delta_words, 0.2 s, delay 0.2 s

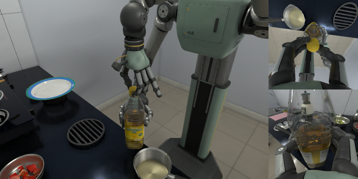R -4 461 527, -15 20 -97, -99 -1 15, 68, tips 0 -44 144, 23 41 146, 0 42 146, -23 42 147. L -1 312 530, 0 100 3, -75 -2 67, 27, tips 0 22 144, 23 -16 146, 0 -23 145, -23 -87 141. Camera 625, -1 51 86, 100 1 0

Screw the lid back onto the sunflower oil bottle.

R up 2 away 1 tipright 1 close 15t500544486i500476496m500477496r500476496 L right 2 near 1 cw 27 tipleft 1 close 15t500466482i500525488m500533483r500499500
